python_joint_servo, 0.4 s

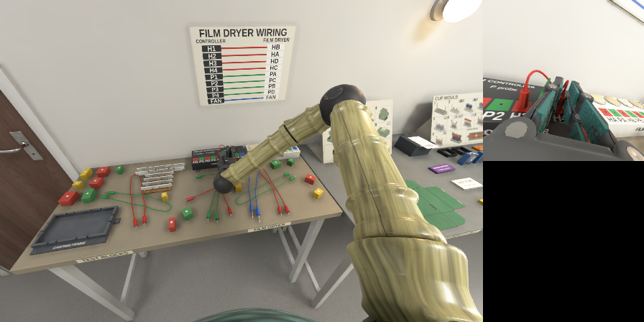R joints 108 27 41 110 8 93 134, 874 -191 80, 94 -35 -3, -35 -94 0, 14. Torso joints 598. Base. Head -17 38. Camera 134 -26 610, 75 -23 -62, -29 -96 0
arm.servo_j([1.884, 0.474, 0.708, 1.921, 0.135, 1.615, 2.334])
arm.gripper.move(0.014)
torso.move(0.598)
base.move(0.000, 0.000, 0.000)
head.move(-0.294, 0.662)

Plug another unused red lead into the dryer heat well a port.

arm.servo_j([1.886, 0.473, 0.708, 1.929, 0.134, 1.625, 2.333])
arm.gripper.move(0.028)
